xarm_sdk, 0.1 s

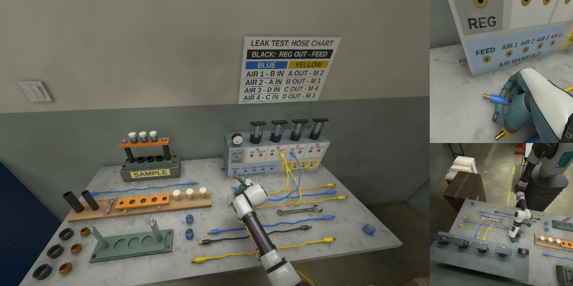R 533 -352 839, 46 30 -84, 54 -84 0, 3, tips 18 31 108, 19 55 110, 7 44 70, -10 40 63, -21 40 56. Base. Head -22 33. Camera 82 -36 1499, 77 -31 -56, -38 -93 1
arm.set_servo_cartesian([533.0, -351.5, 839.2, -179.9, -33.2, 32.8])
arm.set_gripper_position(29)
arm.move_thumb(17.9, 31.2, 107.6)
arm.move_index(18.5, 54.8, 110.0)
arm.move_middle(6.7, 44.0, 69.5)
arm.move_ring(-9.8, 40.4, 62.5)
arm.move_little(-21.2, 39.5, 56.2)
base.move(0.0, 0.0, 0.0)
head.move(-22.0, 33.1)

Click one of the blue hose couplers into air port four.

arm.set_servo_cartesian([533.1, -352.1, 836.4, -179.7, -33.2, 32.6])
arm.set_gripper_position(0)
arm.move_thumb(20.8, 56.8, 89.6)
arm.move_index(25.6, 26.5, 84.8)
arm.move_middle(6.6, 43.9, 67.5)
arm.move_ring(-9.8, 40.3, 60.4)
arm.move_little(-20.2, 40.5, 54.9)
base.move(0.1, 0.2, 0.0)
